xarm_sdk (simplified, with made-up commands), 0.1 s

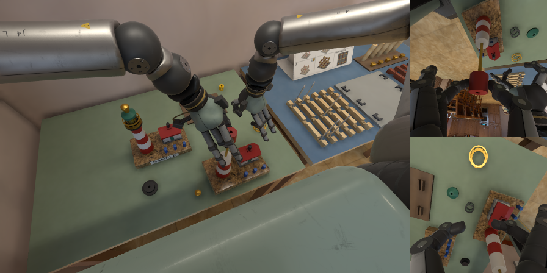R 465 -322 974, 0 0 -100, -91 -40 0, 43, tips 0 -31 129, 23 102 129, 0 29 130, -23 103 129. L 363 -188 1099, -23 -51 -83, 93 -38 -3, 29, tips 0 24 145, 23 -82 144, 0 -23 146, -23 -78 145. Base. Head -21 57. Camera 120 -27 1530, 50 -19 -84, -36 -93 0
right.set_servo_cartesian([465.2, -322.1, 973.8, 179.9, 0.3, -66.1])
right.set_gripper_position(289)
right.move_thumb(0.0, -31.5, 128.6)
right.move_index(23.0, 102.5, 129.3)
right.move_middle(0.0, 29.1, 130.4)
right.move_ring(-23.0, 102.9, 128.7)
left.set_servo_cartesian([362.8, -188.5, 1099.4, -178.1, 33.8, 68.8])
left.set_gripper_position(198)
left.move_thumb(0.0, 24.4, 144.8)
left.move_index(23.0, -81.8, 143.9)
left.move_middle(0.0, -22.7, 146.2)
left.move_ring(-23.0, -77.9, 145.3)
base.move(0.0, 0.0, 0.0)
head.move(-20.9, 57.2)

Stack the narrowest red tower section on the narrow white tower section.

right.set_servo_cartesian([465.3, -322.1, 973.8, 179.9, 0.2, -66.2])
right.set_gripper_position(290)
right.move_thumb(0.0, -31.1, 128.5)
right.move_index(23.0, 102.8, 129.5)
right.move_middle(0.0, 29.4, 130.5)
right.move_ring(-23.0, 102.8, 128.6)
left.set_servo_cartesian([362.5, -188.0, 1093.6, -178.1, 33.8, 68.8])
left.set_gripper_position(100)
left.move_thumb(0.0, 8.5, 139.6)
left.move_index(23.0, -81.4, 144.1)
left.move_middle(0.0, 1.0, 137.3)
left.move_ring(-23.0, -77.5, 145.5)
base.move(0.1, 0.0, 0.0)
